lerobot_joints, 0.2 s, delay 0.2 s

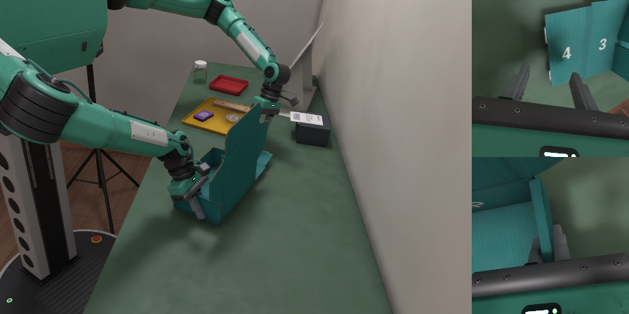R joints 79 6 -122 88 44 -55 104, 589 55 25, 46 11 -88, 8 -99 -7, 10. L joints 54 70 -75 91 95 -67 4, 530 450 89, -2 -30 -95, -19 -94 29, 60. Torso joints 839. Base. Camera 1031 -611 731, -40 74 -54, 84 53 11
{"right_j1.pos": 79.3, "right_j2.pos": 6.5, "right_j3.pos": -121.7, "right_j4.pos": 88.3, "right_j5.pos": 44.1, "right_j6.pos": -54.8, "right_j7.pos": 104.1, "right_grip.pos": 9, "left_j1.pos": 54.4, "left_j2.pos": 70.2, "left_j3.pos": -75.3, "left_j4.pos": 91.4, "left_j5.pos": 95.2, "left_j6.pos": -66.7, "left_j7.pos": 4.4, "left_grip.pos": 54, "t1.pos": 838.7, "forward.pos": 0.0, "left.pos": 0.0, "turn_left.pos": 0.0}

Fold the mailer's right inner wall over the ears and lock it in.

{"right_j1.pos": 78.2, "right_j2.pos": 9.8, "right_j3.pos": -120.9, "right_j4.pos": 89.9, "right_j5.pos": 39.7, "right_j6.pos": -49.5, "right_j7.pos": 107.4, "right_grip.pos": 0, "left_j1.pos": 47.6, "left_j2.pos": 69.2, "left_j3.pos": -75.1, "left_j4.pos": 82.0, "left_j5.pos": 101.0, "left_j6.pos": -58.5, "left_j7.pos": 7.1, "left_grip.pos": 54, "t1.pos": 839.7, "forward.pos": 0.0, "left.pos": -0.1, "turn_left.pos": 0.0}
